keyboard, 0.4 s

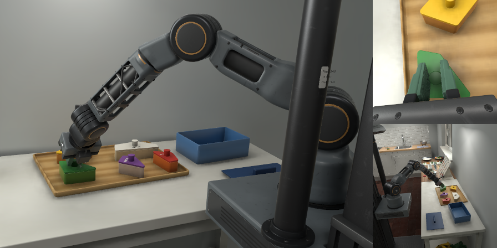R -284 424 1075, -36 73 58, 85 0 53, 20. Base. Camera 493, 2 28 96, 100 -7 0

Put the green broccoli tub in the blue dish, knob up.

> r18 x6
